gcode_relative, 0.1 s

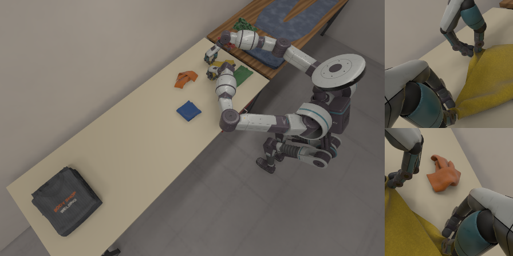R 994 31 850, -2 -3 -100, 51 86 -3, 1, tips 23 48 152, 30 70 154, 6 69 153. L 865 157 853, 3 1 -100, -100 0 -3, 1, tips 22 -50 151, 29 -71 154, 6 -70 153. Base. Camera 270 1105 2178, 27 -33 -90, -74 -68 2

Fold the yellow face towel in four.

T1 G91 G1 X0.2 Y0.8 Z0.6 A0.0 B0.0 C0.0 S0.0
T2 G91 G1 X0.0 Y0.0 Z0.0 A0.0 B0.0 C0.0 S0.0
